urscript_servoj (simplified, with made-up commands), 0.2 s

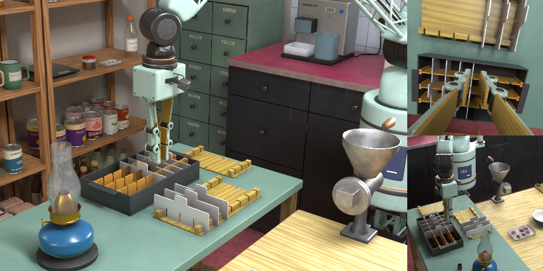R joints 26 46 90 0 44 -118, 805 -379 125, 1 0 -100, 100 2 1, 20. Torso joints 167. Camera 1943 626 747, -75 -56 -35, -61 79 3
servoj([0.4558, 0.7990, 1.5640, 0.0025, 0.7689, -2.0517])
rq_move(226)
set_torso([0.167])

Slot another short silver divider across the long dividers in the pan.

servoj([0.4033, 0.7800, 1.6083, 0.0082, 0.7520, -2.0034])
